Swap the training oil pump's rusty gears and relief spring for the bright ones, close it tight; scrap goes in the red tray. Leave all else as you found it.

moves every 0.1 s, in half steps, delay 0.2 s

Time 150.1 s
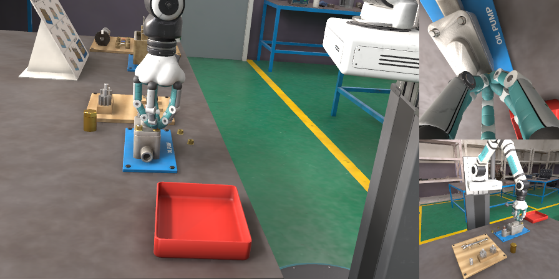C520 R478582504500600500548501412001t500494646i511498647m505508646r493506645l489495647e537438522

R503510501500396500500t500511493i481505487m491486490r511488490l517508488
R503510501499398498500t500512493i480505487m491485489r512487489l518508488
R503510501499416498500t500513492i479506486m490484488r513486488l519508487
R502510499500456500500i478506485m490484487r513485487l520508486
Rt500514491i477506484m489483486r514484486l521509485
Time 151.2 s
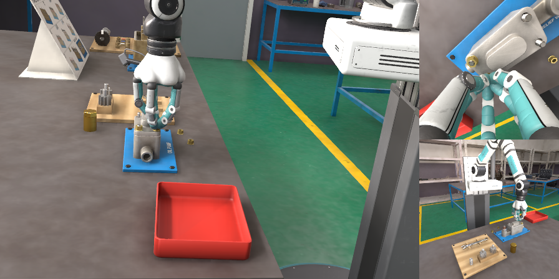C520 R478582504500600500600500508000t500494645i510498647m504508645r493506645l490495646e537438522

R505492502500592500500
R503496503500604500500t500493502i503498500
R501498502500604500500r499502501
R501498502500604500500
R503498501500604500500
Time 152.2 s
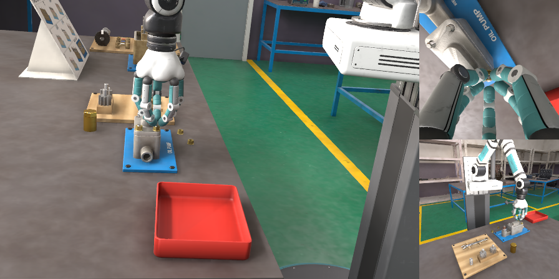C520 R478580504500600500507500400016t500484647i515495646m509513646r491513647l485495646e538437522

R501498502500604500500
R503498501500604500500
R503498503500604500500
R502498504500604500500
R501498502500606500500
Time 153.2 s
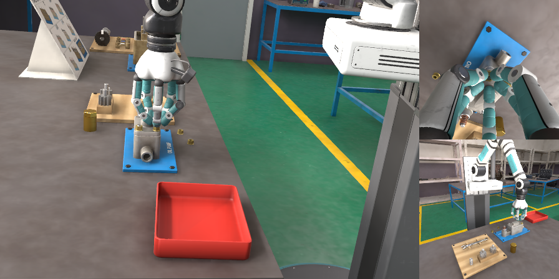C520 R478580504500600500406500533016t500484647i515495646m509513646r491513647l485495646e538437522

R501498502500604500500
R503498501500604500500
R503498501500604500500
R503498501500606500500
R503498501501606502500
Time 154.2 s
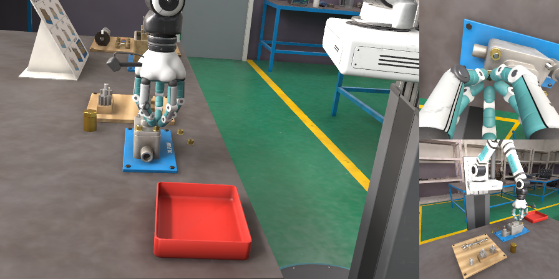C520 R478580504500600500556500583016t500484647i515495646m509513646r491513647l485495646e538437522

hold
R503512503t500502500i499500500m499499500r501498500l501500500
R503522503t500505500i496501500m498496500r503496500l504501500
R501516502500498500500t500505500r503496500
R501504502500488500500i496502500m498496500r503496500l504501500
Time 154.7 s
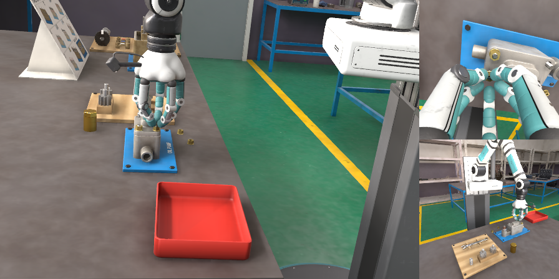C520 R478581504500600500556500583015t500484647i515495646m509513646r491513647l485495646e538438522

R503500501500454500500t500500499i501500500m500500499r500499499l505502500
R503500501500418500500t500510494i489504493m493490492r508489492l511504493
R501500502500400500500t500518489i477507484m486480484r515480483l522508484
R499500503498396501500t500525483i468510475m485471476r520474474l529511475
R499498503498394501500t500523484m492474482r519476476
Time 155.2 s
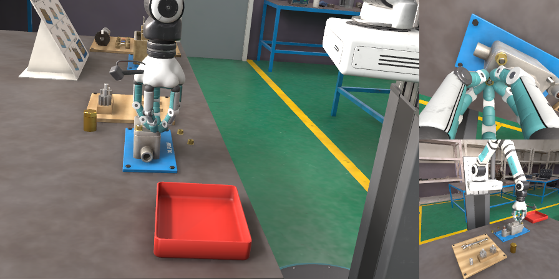C520 R478583504500600500527500596011t500486647i514496647m505513646r492510647l489496647e536439522

R498500501500394500500m496475483
R498500501500396500500m499474485
R496504502498396501500t500519487i471507477m499472483r520483480l523510480
R498506501498396501500i473507479m492475480
R498506501500396500500
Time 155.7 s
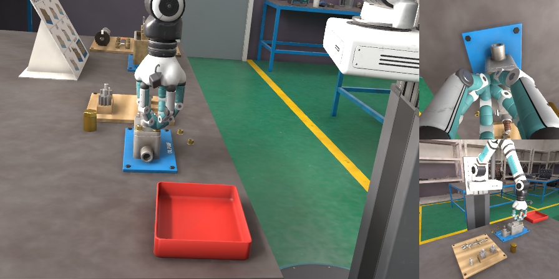C520 R478583504500600501435500576003t500492644i510498644m498511643r491502644l493496644e537439522

R500506500500396500500r521482479
R500506500500394500500t500519487i474508479
R500506500500396500500
R500506500500396500500
R501506502500396500500m492475480
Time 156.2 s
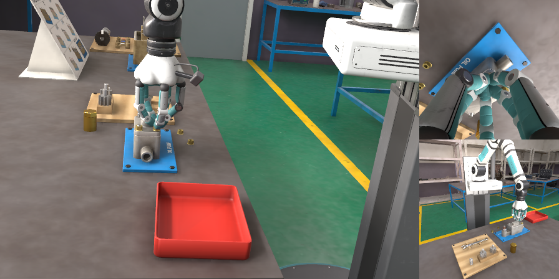C520 R478582504500600500401500489004t500492644i508498644m497511643r490503644l492495644e537439522

R501506502498396501500
R500506500498396501500
R502506499500396500500
R502506499501394502500
R502508499500394500500
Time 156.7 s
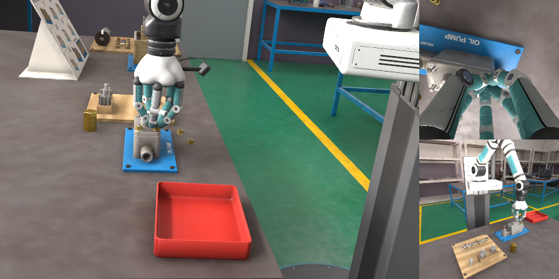C520 R478582504500600500453500412004t500492644i508497644m497511643r490503644l491495644e537438522

R502508499500396500500
R502508499500396500500
R503508501498396501500
R503508501498396501500
R502508499500396500500
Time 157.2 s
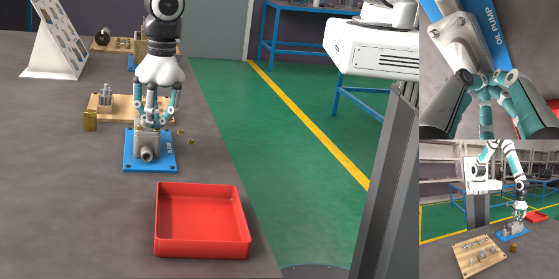C520 R478582504500600501547501412004t500492644i508497644m498510643r490503644l491494644e537438522

R502508499500396500500
R502508499500396500500
R503508501500414500500
R503508501500456500500
hold
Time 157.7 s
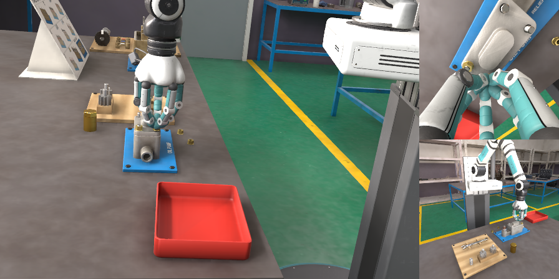C520 R478582504499600500599501489004t500492644i508498644m498511643r490504645l491495644e537438522

R504508498499498498500
hold
R504508500500500500500
hold
hold
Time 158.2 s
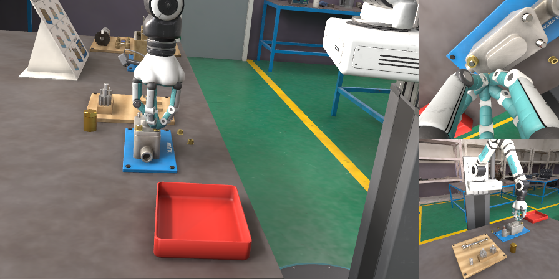C520 R478582504500600500600500508004t500492644i508498644m498511643r490504645l491495644e537438522

R504492500t500517488i477507481m491477482r521482480l524511481
R504480500500506500500t500508494i487504490m497486491r514491489l514507490
R502480499500544500500t500497500i501500499m506498500r505503499l500503499
R502486499498584501500t500493502i509496504m509507504r501508502l494500502
R503496501498600501500r502507501l494500502
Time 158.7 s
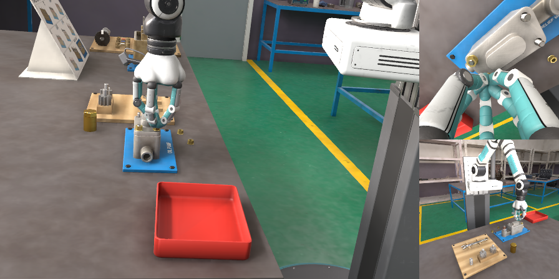C520 R478581504500600500600500507003t500491645i506499643m499508642r489504645l491495645e538437522

R501500502500604500500i505498502m507504503
R501500502500606500500
R503498501500604500500t500499500r500501500
R503498501500604500500
R501498502500604500500
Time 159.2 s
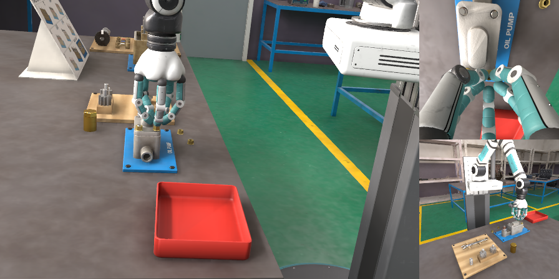C520 R478580504500600500567500426015t500485647i515495646m509513646r491512646l486495646e538437522

R501500502498604501500
R501500502498604501500
R503498503500606500500
R503498503500606500500
R501498502500604500500
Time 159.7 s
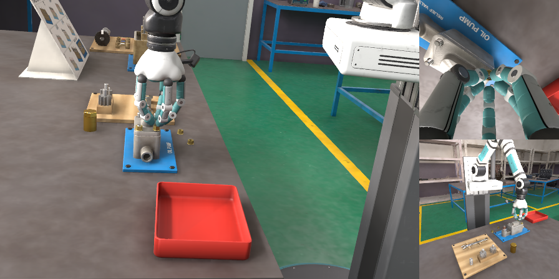C520 R478580504500600500476500403016t500484647i515495646m510513646r491513646l485495647e538437522

R501498502500604500500
R501498502498604501500
R503498501498604501500
R503498503500604500500
R503498503500604500500
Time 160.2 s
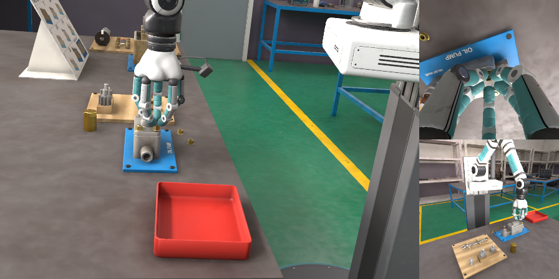C520 R478580504500600500406500467016t500484647i515495646m510513646r491513646l485495647e538437522

R501498502500606500500
R501498502498606501500
R503500501498604501500
R503498503500604500500
R503498503500604500500
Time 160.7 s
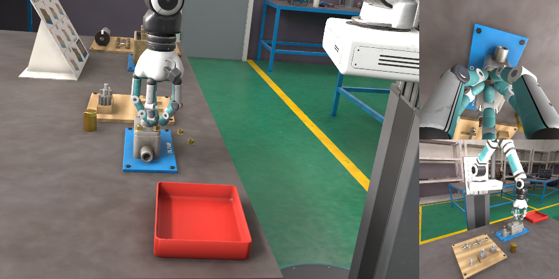C520 R478580504500600500415500553016t500484647i515495646m510513646r491513646l485495647e538437522

R503498501500604500500
R503498501500604500500
R503498501500604500500
R503498501500604500500
R503498501500574500500
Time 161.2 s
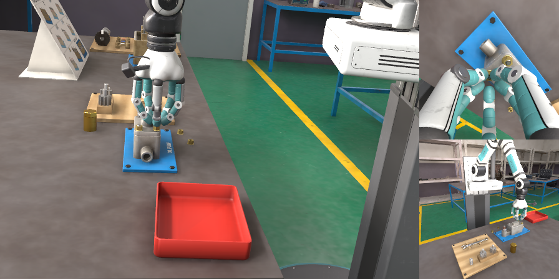C520 R478580504500600500507500600016t500484647i515495646m510513646r491513646l485495647e538437522

R501498502501530502500
R501498502501506502500
R503498501
Rt500501500l501500500
R503508501t500504500i496501500m498497500r502497500l504501500
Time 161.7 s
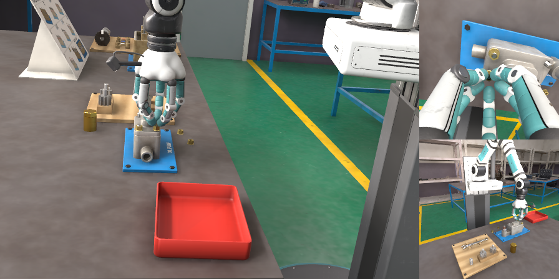C520 R478580504500600500557500582016t500484647i515495646m510513646r491513646l485495647e538437522

R503520501t500505500m497496500r503496500l505502500
R501518502500498500500t500505500i495501500l505502500
R501508502498494501500t500501500i499500500m497496500r503496500l505502500
R503502503498466501500t500506496i492503495m494492495r506493495l509503494
R503502503500426500500t500515491i480507487m487482486r513483486l521507485
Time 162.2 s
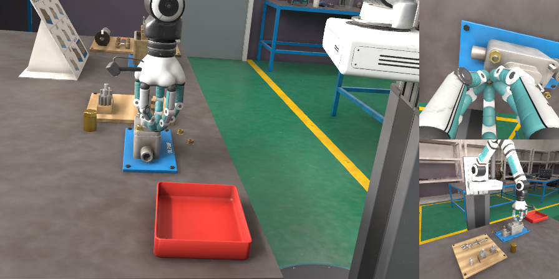C520 R478583504500600501556500583011t500487647i513496647m508511647r492511647l488496648e537438522

R501502502500402500500t500523484i470510476m481475475r519475475l530511474
R501502502500396500500t500523484i470510476m484473475l530512474
R501506502500396500500t500520486i474509479m486476479r517479479l527510477
R503508501500396500500i475509479m486477479r518479479l526511478
R503508501500396500500t500516488i474509478m485476478r518478478l527511477
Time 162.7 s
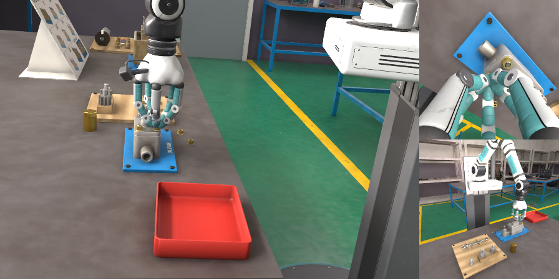C520 R478582504499600500494500600001t500494644i508497645m504509645r493506645l492495645e537438522

R503508501500396500500
R503508501500394500500t500499500i496501498m499495498r504497498l505503497
R503508501502394499500t500507495i485504490m492486490r511488490l516506489
R501508502502396499500t500515490i475507481m486477480r517480480l527510479
R503508501499396498500t500513492i477506484m488480484r516482484l524510482
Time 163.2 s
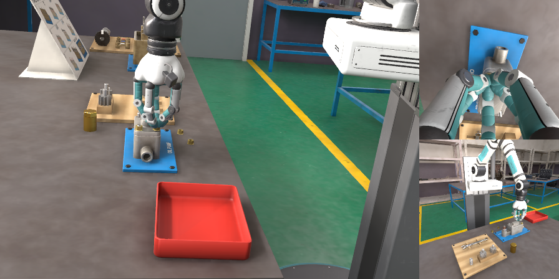C520 R478582504499600500414500551001t500493643i509498644m504509645r493506645l491496645e537438522

R503508501499396498500t500512493i480505486m490482486r514485486l522509484
R503508501500396500500t500512492i479506485m489482485r515484484l523509483
R503508501500394500500t500513491i478506484m488481484r515483483l524509482
R503508501500394500500i477506483m488480482r516482482l525510481
R503508501500396500500t500514490i476507482m487479482l525510480
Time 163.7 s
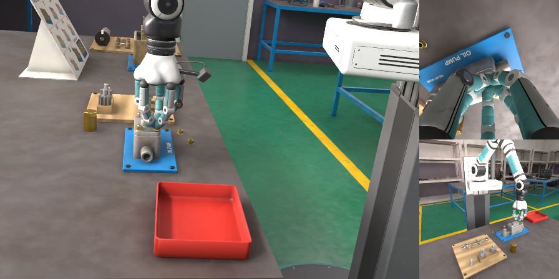C520 R478582504500600500409500458001t500493644i509498645m504508645r493506645l490495646e537438522

R503508501500396500500t500515490i475507481m487478481r517481481l526510479
R503508501500396500500t500516489i475507480m486478480r518480479l527511478
R503508501500396500500t500517488i474507479m486477478r518479478l528511477
R503508501500396500500i473508478m485477478
R503508501500394500500
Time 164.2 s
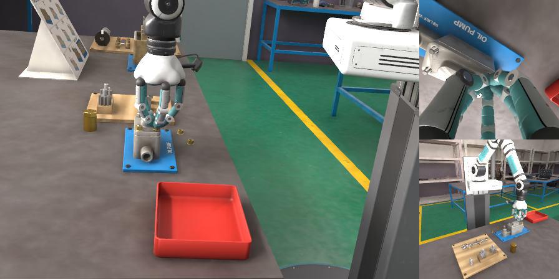C520 R478582504500600500484500401001t500493644i509498644m504508645r493506645l491495646e537438522

R503508501500394500500
R503508501500396500500
R503508501500396500500
R503508501500396500500
R503508501500396500500
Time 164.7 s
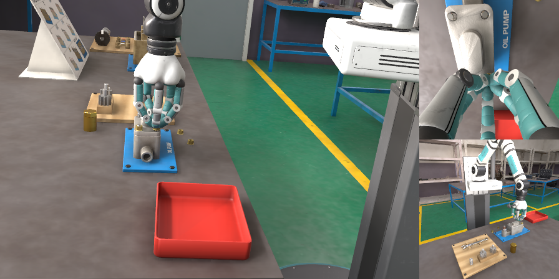C520 R478582504500600500573500431001t500493644i509498644m504508645r493506645l491495646e537438522

R503508501500404500500
R503510501500442500500
hold
R503510501498496501500
hold
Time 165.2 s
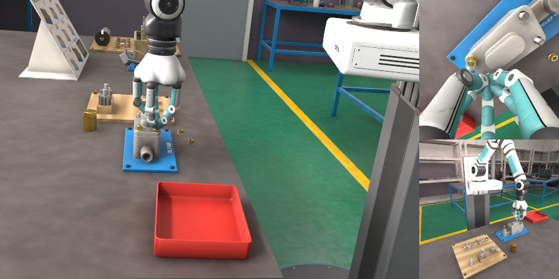C520 R478582504500600500600500507001t500493644i509498644m504508645r493506645l491496646e537438522

hold
R502494499t500516488i474507479
R502482499500508500500t500510493i482505487m490483486r513486486l520508485
R502480499500544500500t500499500i496500497m499496497r504498497l505503496
R502486499500582500500t500491503i506497502m505504502r498506502l495500501
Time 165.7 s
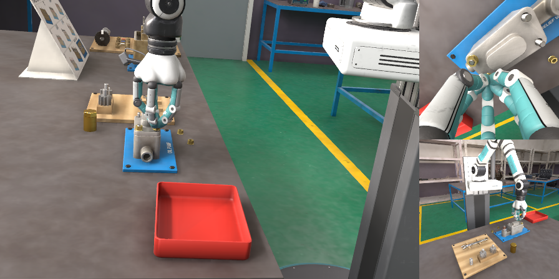C520 R478582504500600500600500508001t500493644i509498644m504508645r493506645l491496646e537438522

R503496503500600500500t500491503i506497502m506505502r498507502l495500501
R501500502500604500500
R501498502498604501500l498500500
R503498501498604501500
R503498501500606500500
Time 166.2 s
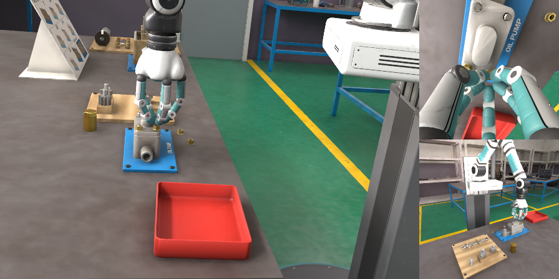C520 R478579504500600500581500441013t500485646i515496646m509512646r491512646l486495647e538437522

R501500502500606500500
R501500502500604500500
R501498502500604500500
R501498502500604500500
R503498501500604500500
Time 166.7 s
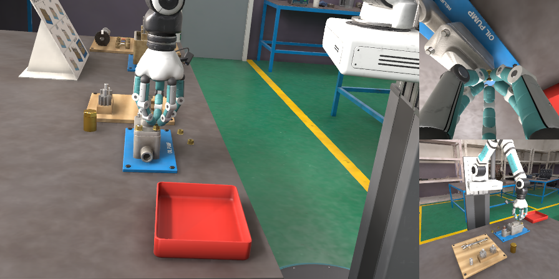C520 R478580504500600500495500400016t500484646i515495647m510513647r491513647l485495647e538437522

R503498503498604501500
R502498504498604501500
R502498504500606500500
R503498501500606500500
R503498501500604500500
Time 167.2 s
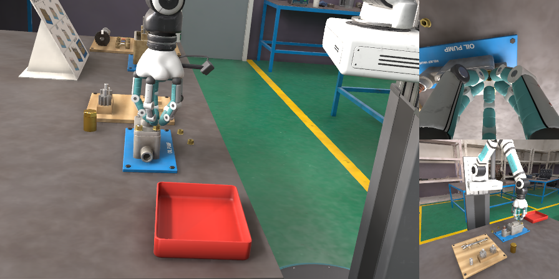C520 R478579504500600500414500449016t500484646i515495647m510513647r491513647l485495647e538437523

R503498501500604500500
R501500502498604501500
R501500502498604501500
R503498503500604500500
R503498503500604500500
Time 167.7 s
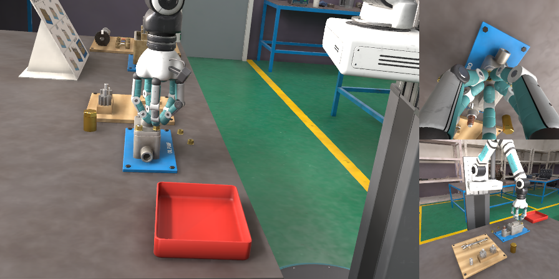C520 R478580504500600500410500544016t500484646i515495647m510513647r491513647l485495647e538437522

R503498501500604500500
R503498501500606500500
R503498501500606500500
R503498501500604500500
R503498501501602502500
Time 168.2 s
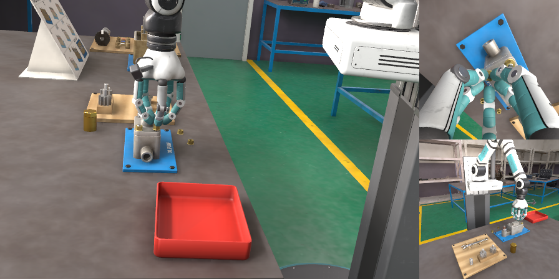C520 R478580504500600500487500599016t500484646i515495647m510513647r491513647l485495647e538437522

R501498502501572502500
R503498501498532501500
hold
R501498502500500500500
R501498502
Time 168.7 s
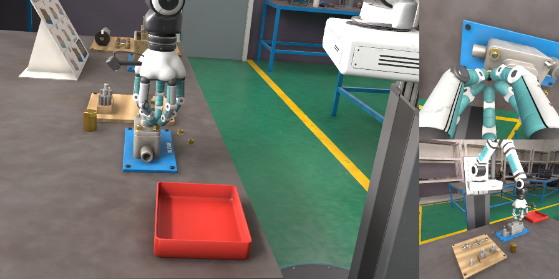C520 R478580504500600500556500583016t500484646i515495647m510513647r491513647l485495647e538437522

Ri499500500r500499500l501500500
R503506501t500504500i496501500m497497500r502497500l504501500
R503516501i495501500m497496500r503496500l505501500
R503516501500498500500t500505500i495501500m497496500r503496500l505502500
R501506502500494500500t500505500m497495500r503496500l505502500
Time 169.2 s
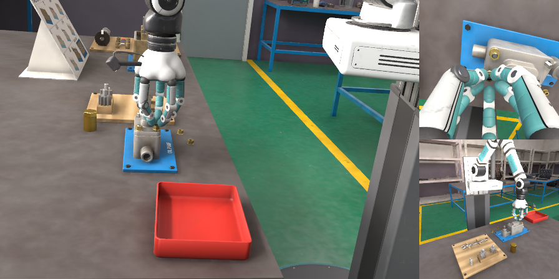C520 R478580504500600500556500583015t500485646i515495647m509513647r491512647l485495647e538437522

R503502503500466500500t500502499i496501498m498497498r502497498l503501498
R503504503500426500500t500508495i487504492m493489492r508489492l513504492
R503504501500402500500t500513491i480506486m489483486r512484486l519506486
R503502501500396500500t500508495i487504492m493489492r508490492l513505492
R503504501500396500500t500503498i494502496m498496497r503497498l506503496
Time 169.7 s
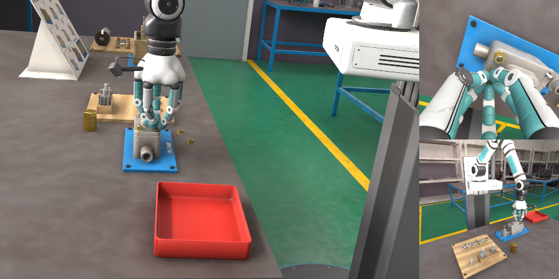C520 R478582504500600500532500595008t500488647i512496647m507510647r493509647l489496647e537438522

R501506502500396500500t500503498i494502496m498495497r504495497l506502496
R501506502500396500500t500499502i501499502m502501502r499502502l500500501
R503506503500396500500t500502501i497500501m499498501l503502501
R503506503500394500500t500499500i500499500m501500500r501501500l500501500
R503504501500394500500t500505497i493502495m496494496r506493495l508503495
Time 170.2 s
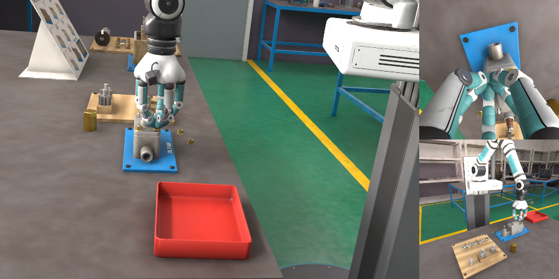C520 R478582504500600500440500580005t500489646i510497646m506509645r493508646l490496646e537438522

R501506502500396500500
R501504502500396500500
R503504501500396500500i494501497r505495496
R503504501500396500500
R503504501500396500500
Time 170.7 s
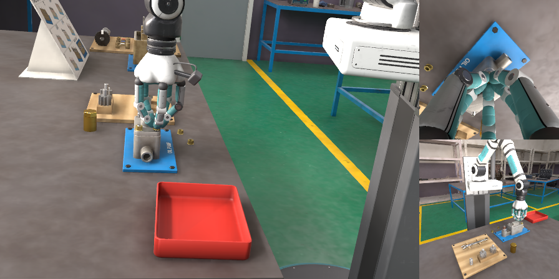C520 R478582504499600500400499495005t500489646i510497646m506509646r493508646l489495647e537438522

R503504501500394500500
R503504501500394500500
R503504501500396500500
R503504501500396500500
R503504501501396502500
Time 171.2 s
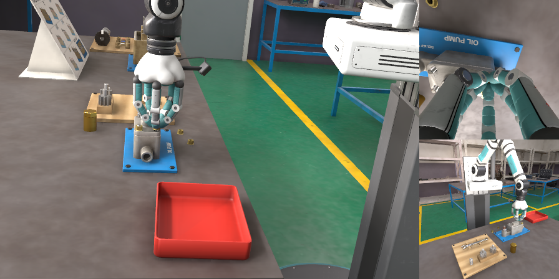C520 R478582504500600500448500415005t500489646i510497646m506509646r493508646l489495646e537438522

R503504501501396502500
R503504501500394500500
R503504501500394500500
R503504501500396500500
R503504501500396500500
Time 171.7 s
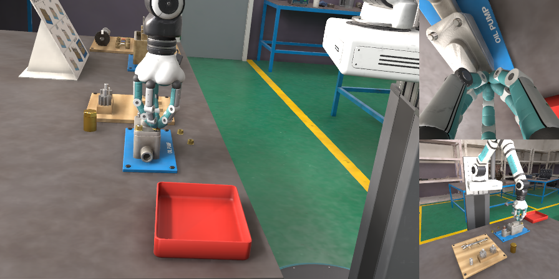C520 R478582504500600500532500405005t500489646i511497646m506509646r493508646l490496646e537438522

R503506501500396500500
R503506501500396500500
R503504501500404500500
R503504501500442500500
hold
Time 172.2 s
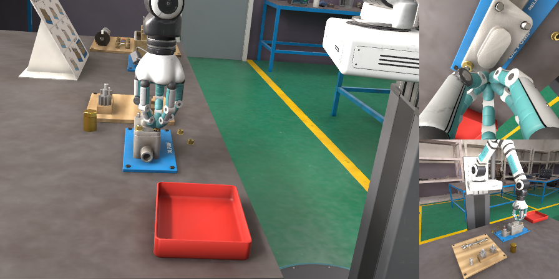C520 R478582504500600500598500483005t500489646i511497646m506509646r493508646l490496646e537438522

hold
Rt500504498i495502497l506503496
R503492501t500502499i497501499m499498499r502498499l503501499
R503482501498506501500t500499500i500499500m500500501r499500500l500500501
R503482501498542501500t500497500i503499500m502502500r498503500l497499500
